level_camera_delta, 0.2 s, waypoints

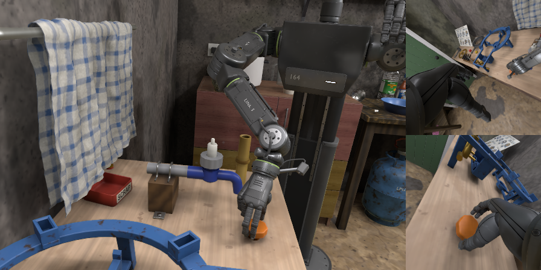R 150 433 557, 0 100 0, -52 0 -86, 62, tips 13 0 105, 20 75 106, 5 75 105, -8 36 48, -19 35 44. L 393 9 658, 0 100 0, 49 0 87, 81, tips 13 10 103, 18 -89 104, 3 -89 105, -11 -90 102, -24 -88 86. Base. Camera 1315, 2 36 93, 100 -6 0

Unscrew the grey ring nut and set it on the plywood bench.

R470390530500535500509t500498500i500506500m500506500r500498506l501498506 L500500500500500500500 B500500500
